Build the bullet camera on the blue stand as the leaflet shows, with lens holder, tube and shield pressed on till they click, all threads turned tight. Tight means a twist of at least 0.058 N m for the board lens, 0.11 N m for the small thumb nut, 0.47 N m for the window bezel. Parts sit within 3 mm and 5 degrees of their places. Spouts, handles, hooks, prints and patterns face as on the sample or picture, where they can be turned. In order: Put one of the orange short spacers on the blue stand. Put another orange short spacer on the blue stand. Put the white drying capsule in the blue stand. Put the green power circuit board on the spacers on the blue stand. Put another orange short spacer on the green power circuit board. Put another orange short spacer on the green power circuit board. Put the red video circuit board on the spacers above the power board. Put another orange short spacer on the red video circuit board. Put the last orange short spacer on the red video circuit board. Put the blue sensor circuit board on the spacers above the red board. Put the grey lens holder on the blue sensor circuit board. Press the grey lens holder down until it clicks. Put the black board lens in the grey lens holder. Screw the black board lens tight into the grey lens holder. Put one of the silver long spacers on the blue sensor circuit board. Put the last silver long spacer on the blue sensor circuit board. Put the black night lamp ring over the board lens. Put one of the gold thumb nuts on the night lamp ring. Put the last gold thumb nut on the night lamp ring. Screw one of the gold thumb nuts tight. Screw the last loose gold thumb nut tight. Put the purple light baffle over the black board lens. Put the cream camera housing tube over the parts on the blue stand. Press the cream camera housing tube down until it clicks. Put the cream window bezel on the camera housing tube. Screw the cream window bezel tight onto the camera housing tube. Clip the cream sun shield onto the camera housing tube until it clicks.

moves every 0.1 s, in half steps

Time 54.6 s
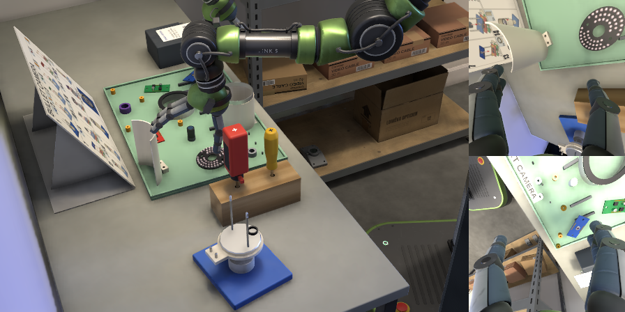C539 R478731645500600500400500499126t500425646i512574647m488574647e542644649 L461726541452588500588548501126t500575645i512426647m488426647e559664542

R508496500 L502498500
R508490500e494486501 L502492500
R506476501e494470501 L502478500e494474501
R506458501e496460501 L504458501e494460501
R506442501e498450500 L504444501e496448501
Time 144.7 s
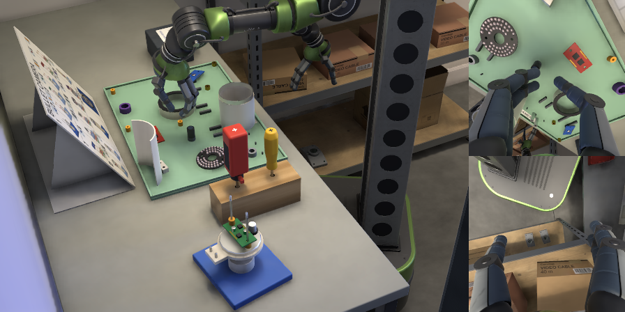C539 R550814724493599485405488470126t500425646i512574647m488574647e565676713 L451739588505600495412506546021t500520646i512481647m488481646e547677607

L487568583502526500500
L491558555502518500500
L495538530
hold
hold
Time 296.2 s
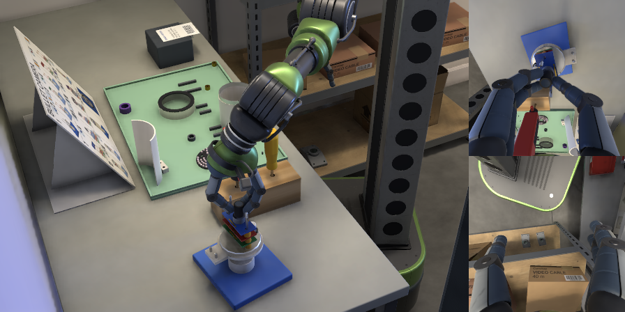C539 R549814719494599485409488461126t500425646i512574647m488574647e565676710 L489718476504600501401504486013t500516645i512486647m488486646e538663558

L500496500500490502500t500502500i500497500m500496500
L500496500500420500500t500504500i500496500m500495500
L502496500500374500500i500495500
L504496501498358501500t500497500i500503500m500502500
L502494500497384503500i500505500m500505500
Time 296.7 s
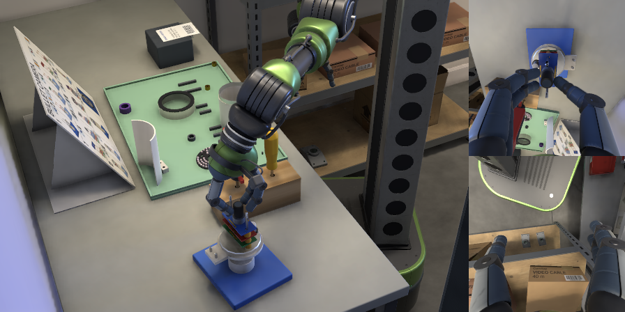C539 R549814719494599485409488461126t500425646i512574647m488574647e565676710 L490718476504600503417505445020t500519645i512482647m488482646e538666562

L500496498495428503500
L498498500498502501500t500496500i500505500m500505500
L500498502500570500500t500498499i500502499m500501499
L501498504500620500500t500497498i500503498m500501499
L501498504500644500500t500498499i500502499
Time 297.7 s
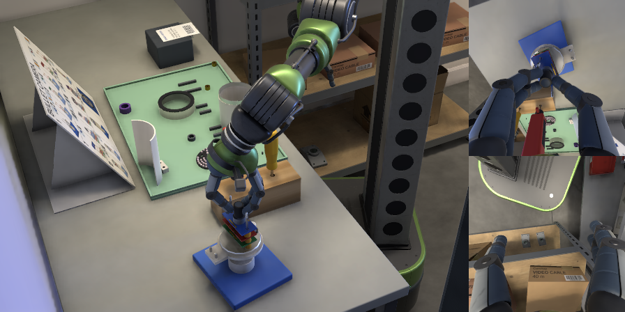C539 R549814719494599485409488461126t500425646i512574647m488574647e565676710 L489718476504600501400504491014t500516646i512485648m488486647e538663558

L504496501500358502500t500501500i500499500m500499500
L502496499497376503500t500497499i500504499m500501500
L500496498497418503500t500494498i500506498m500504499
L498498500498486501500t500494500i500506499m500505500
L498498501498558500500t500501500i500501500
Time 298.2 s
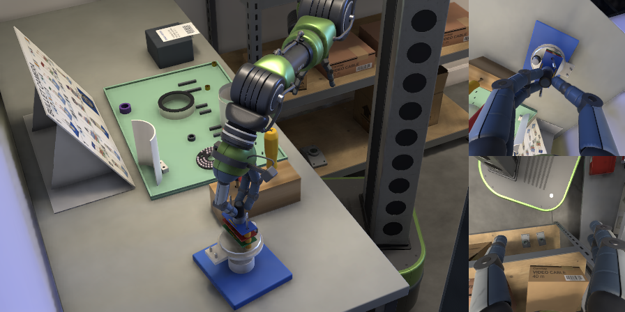C539 R549814719494599485409488461126t500425646i512574647m488574647e565676710 L489717475502600503435503424012t500515645i512486647m488486646e538667565

L499498504498612500500t500500499i500502500m500499500
L501498504500642500500t500498499i500503499m500500499
L501498504500630502500t500498500i500501500
L501496502499592504500t500499501i500499500m500500501
L501496502499524504500t500502501i500498500m500499501
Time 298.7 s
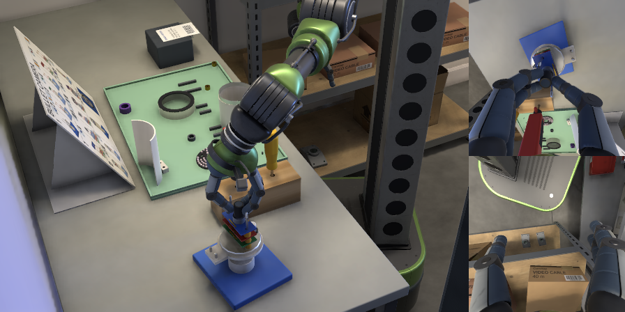C539 R549814719494599485409488461126t500425646i512574647m488574647e565676710 L489718476504600500400504492013t500516646i512486647m488486646e538663557

L502496500500446502500t500503500i500497500m500497501
L502496500500390500500t500504500i500496500m500496500
L502496500500360500500t500504500i500496500m500496500
L502494499498370501500t500498499i500502499m500502499
L500496498497408503500t500494499i500505499m500505499
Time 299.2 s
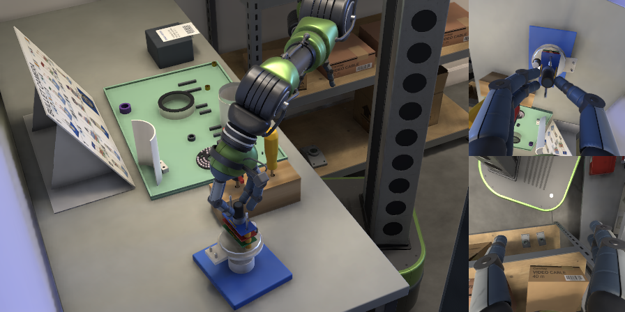C539 R549814719494599485409488461126t500425646i512574647m488574647e565676710 L490717476503600503423505436020t500520646i512482647m488482647e538666563

L498498500498470501500t500494500i500506500m500505500
L498498501500544500500t500496500i500505500m500504500
L499498504500602500500t500500499i500501500m500499500
L501498504500638500500t500498498m500501499
L501498504499636504500t500499499
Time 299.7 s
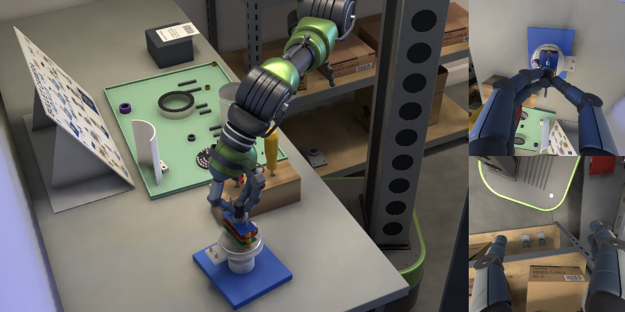C539 R549814719494599485409488461126t500425646i512574647m488574647e565676710 L490718476504600502410505457012t500516645i512486647m488486646e538665561

L501496502499600504500t500500501m500501500
L500496502499540504500t500502501i500499500m500499500
L500496500500462502500t500503501i500498500m500497501
L502496500500400500500t500504500i500496500m500495500
L504496501500364500500t500504500i500495500m500495500
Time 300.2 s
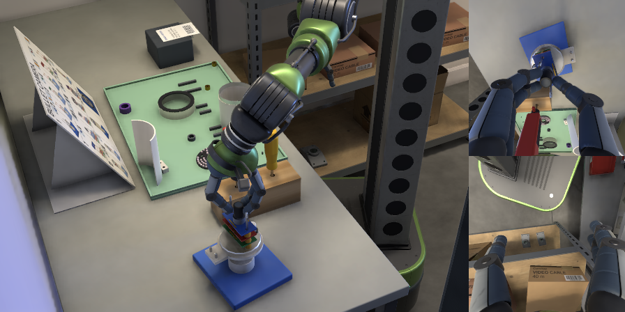C539 R549814719494599485409488461126t500425646i512574647m488574647e565676710 L489718476504600502403504474017t500518646i512484647m488485646e538664559

L502496500498364501500t500494500i500505500m500504500
L500496500497400503500t500494500i500506500m500504501
L500496498498454501500
L498498500498530501500t500498499i500502499m500500499
L500498502500592500500t500497498i500503498m500501499
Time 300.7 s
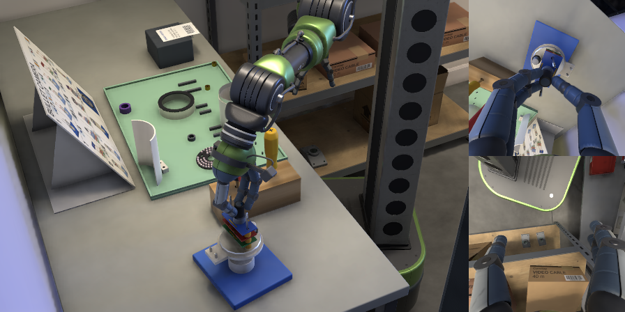C539 R549814719494599485409488461126t500425646i512574647m488574647e565676710 L489717475502600503432504427012t500515646i512485647m488487647e538667564

L501498504500634500500
L501498504500642502500t500497499i500503499m500502500
L501496504499608504500t500500501i500501500m500501500
L500496502499554504500t500502501i500499501m500499500
L500496500500474502500t500503500i500497500m500497500
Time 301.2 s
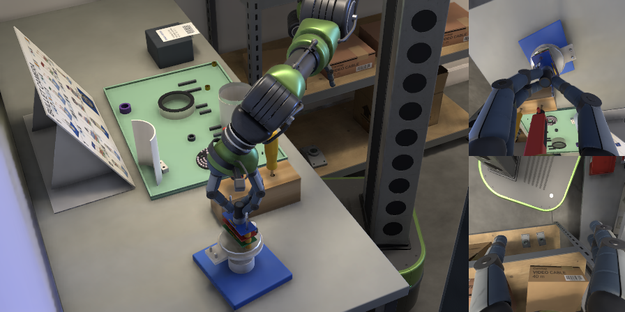C539 R549814719494599485409488461126t500425646i512574647m488574647e565676710 L489718476503600500400503495013t500516646i512485647m488487646e538663557

L500496500500410500500t500504500i500496500m500495500
L502496500500368500500t500505500i500495500m500495500
L504496501498360501500t500503500
L502496500497396503500i500499500
hold
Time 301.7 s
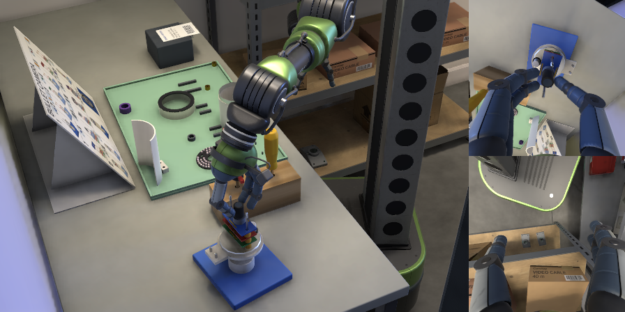C539 R549814719494599485409488461126t500425646i512574647m488574647e565676710 L490717476503600503429504430023t500520646i512480647m488481646e538667564

hold
hold
L502498500
hold
L501498502500496500500t500494499i500506499m500505500
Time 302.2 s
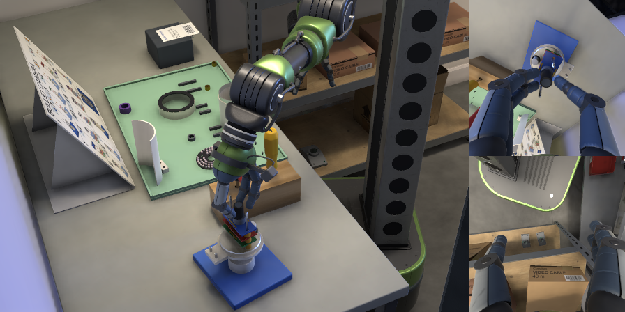C539 R549814719494599485409488461126t500425646i512574647m488574647e565676710 L490717475501600503436503423022t500520646i512480647m488481646e538667565

L501498502500492500500
L501498502500518500500t500495500i500506500
L501498504500566498500t500496500i500505500m500505500
L501498504500612500500t500499499i500502499m500501499
L501498504500640500500t500498499
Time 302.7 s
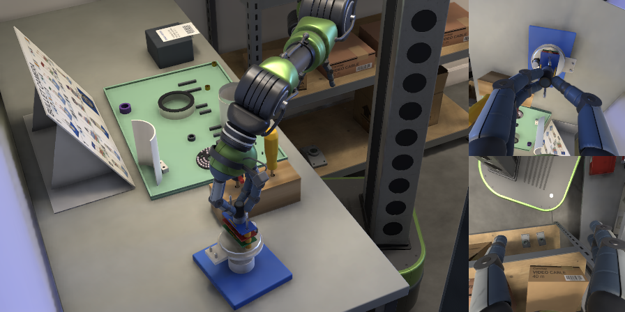C539 R549814719494599485409488461126t500425646i512574647m488574647e565676710 L489718476504600502413505450012t500515645i512486647m488487646e538666563

L501500504500632502500t500499499i500500499
L500498502499596504500t500500501i500500501m500500501
L500498502499532504500t500502501i500499501m500499501
L502496500500454502500t500503501i500497501m500497501
L502496500500394500500t500504500i500496500m500496500
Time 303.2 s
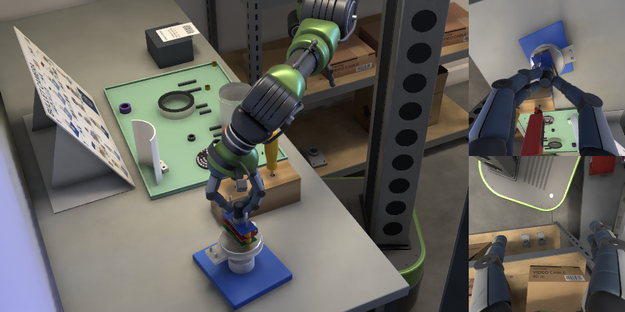C539 R549814719494599485409488461126t500425646i512574647m488574647e565676710 L489718476504600501402504481016t500517646i512484647m488484647e538663557

L504494501500362500500t500504500i500496500m500496500
L502494499498366501500t500498499i500503499m500501500
L500496498497404503500t500494498i500506498m500504499
L498498500498462501500t500494500i500507499m500505500
L498498501498538500500t500496500m500505500
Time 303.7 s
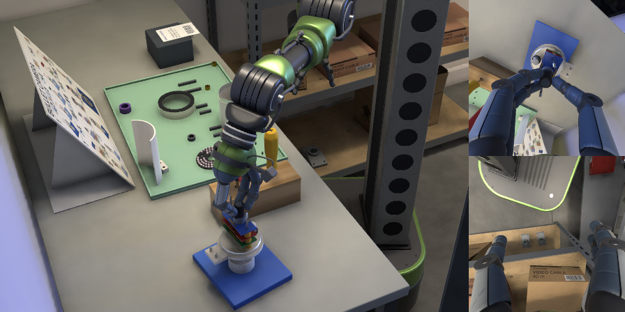C539 R549814719494599485409488461126t500425646i512574647m488574647e565676710 L489718475502600503434503425012t500515645i512486647m488486646e538667565

L499498504498598500500t500501500i500501500m500501500
L501498504500636500500t500499499i500501499
L501498504500638502500
L501498502499604504500t500499500i500501500
L500498502499548504500t500501500i500499500m500499500
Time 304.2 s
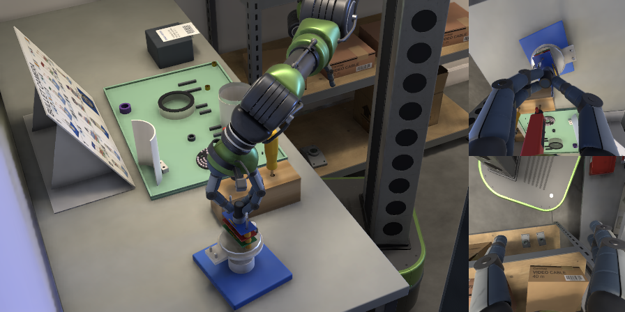C539 R549814719494599485409488461126t500425646i512574647m488574647e565676710 L489718476504600500400504494013t500516645i512486646m488486646e538663557

L500496500500468502500t500502500i500497500m500498500
L502496500500404500500t500504500i500496500m500496500
L502496500500366500500t500504500i500495500m500495500
L502494500500362502500t500496500i500504500m500505500
L500496498497396503500t500496500i500505500m500505500
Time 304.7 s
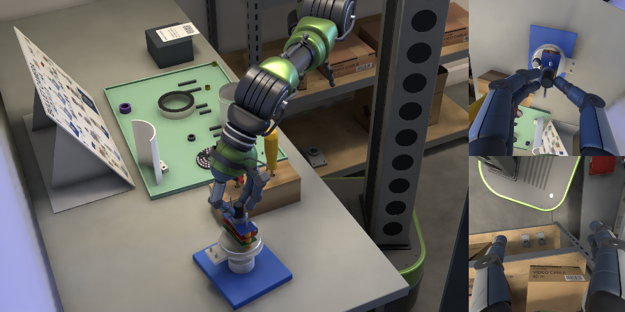C539 R549814719494599485409488461126t500425646i512574647m488574647e565676710 L490717476503600503425505433016t500518645i512484646m488484647e538666563

L500496498497448503500t500495500i500505500
L500498500498524501500i500501500m500501500
L499498504500586500500t500497499i500501499m500502499
L501498504500630500500
L501498504500642502500i500502499
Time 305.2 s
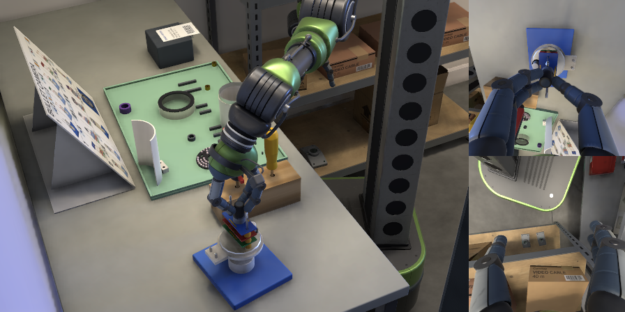C539 R549814719494599485409488461126t500425646i512574647m488574647e565676710 L490718476504600502408505461011t500515645i512486646m488487646e538665562

L501498504499612504500t500499500i500501500m500501500
L500498502499562504500t500501500i500499500m500499500
L500498500500484502500t500503500i500498500m500497500
L500496500500416500500t500504500i500496500m500496500
L502496500500370500500t500505500i500496500m500495500
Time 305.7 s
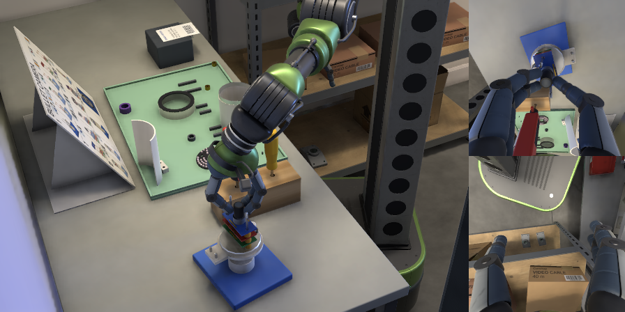C539 R549814719494599485409488461126t500425646i512574647m488574647e565676710 L490718476504600502405504471017t500518645i512483646m488484646e538664558

L502494500498358501500t500497500i500503500m500503500
L502496500498388501500
hold
L500498500498510501500t500495500i500504500m500503500
L500498502500576500500t500498499i500502499m500501499
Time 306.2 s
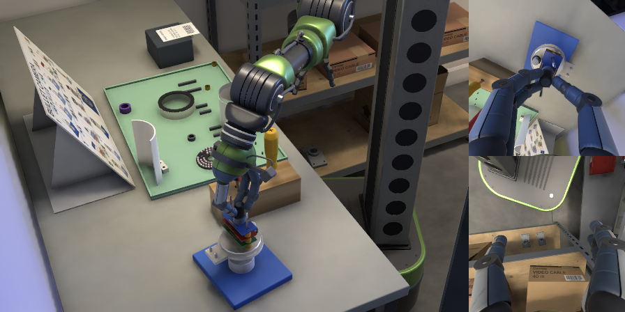C539 R549814719494599485409488461126t500425646i512574647m488574647e565676710 L490718476502600503430504428011t500515646i512486647m488488647e538667565

L501498502500624500500t500498499
L501498504500644502500t500497499i500503499m500503499
L501498504499620504500t500498500i500501500m500501500
L499496504499576504500t500500501i500499501m500499501
L500496502500498502500t500502500i500498500m500497500
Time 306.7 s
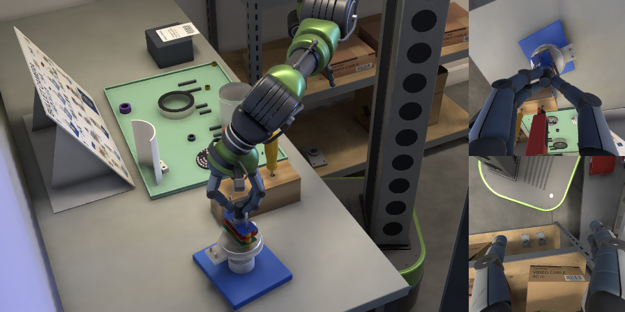C539 R549814719494599485409488461126t500425646i512574647m488574647e565676710 L489718476504600500400504496012t500515646i512485647m488487646e538663557

L500496500500426500500t500504500i500497500m500496500
L502496500500376500500t500505500i500495500m500495500
L502496500500356502500t500499500i500502500m500501501
L502496499497380503500t500497499i500502499m500501500
L500496498497424503500t500494498i500504499m500503499
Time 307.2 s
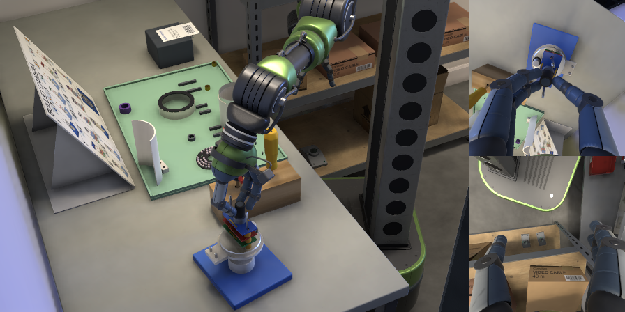C539 R549814719494599485409488461126t500425646i512574647m488574647e565676710 L490717476502600503431504428015t500517645i512484646m488485647e538666564

L500498500498496501500t500495500i500505500m500504500
L500498502500564500500t500498500i500502500m500502500
L499498504500616500500t500498499i500502499m500502499
L501498504500644500500t500496499i500504499m500503499
L501498504499628504500t500498500i500502500m500501500
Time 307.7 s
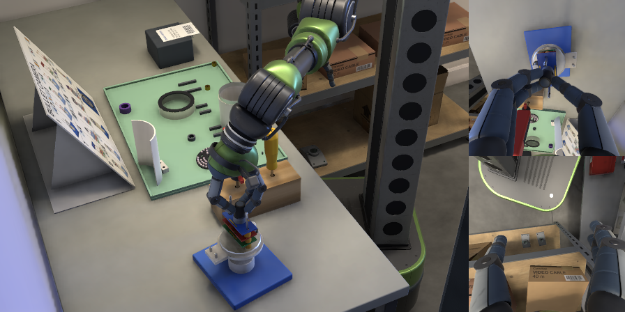C539 R549814719494599485409488461126t500425646i512574647m488574647e565676710 L490718476505600502404505473011t500515645i512486647m488487646e538665560

L500498502499586504500t500500501i500500501m500499501
L500498502499514504500t500502500i500498500m500498500
L502498500500440500500t500503500i500496500m500497500
L502496500500386500500t500505500i500495500m500495500
L504494499500358500500i500496500m500495500
